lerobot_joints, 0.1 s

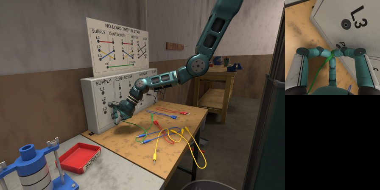R joints -22 14 62 33 -48 54, 557 195 56, 70 -1 -72, 33 -89 33, 10, tips 0 -14 135, 10 6 136, -13 7 136. Torso joints 787. Base. Camera 45 667 381, 55 -79 -27, -82 -57 -4
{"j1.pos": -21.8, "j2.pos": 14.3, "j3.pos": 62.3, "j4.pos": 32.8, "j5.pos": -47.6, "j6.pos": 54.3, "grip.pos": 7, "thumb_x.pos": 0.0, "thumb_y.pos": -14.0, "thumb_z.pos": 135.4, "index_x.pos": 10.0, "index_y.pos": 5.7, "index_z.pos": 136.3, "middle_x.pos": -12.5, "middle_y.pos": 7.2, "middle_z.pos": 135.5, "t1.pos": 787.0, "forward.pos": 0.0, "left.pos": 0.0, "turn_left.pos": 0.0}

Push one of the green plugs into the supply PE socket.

{"j1.pos": -21.6, "j2.pos": 14.8, "j3.pos": 61.5, "j4.pos": 33.0, "j5.pos": -47.5, "j6.pos": 53.8, "grip.pos": 0, "thumb_x.pos": 0.0, "thumb_y.pos": -10.2, "thumb_z.pos": 133.3, "index_x.pos": 9.4, "index_y.pos": 5.2, "index_z.pos": 136.5, "middle_x.pos": -7.7, "middle_y.pos": 1.8, "middle_z.pos": 131.4, "t1.pos": 787.0, "forward.pos": 0.1, "left.pos": 0.0, "turn_left.pos": 0.0}
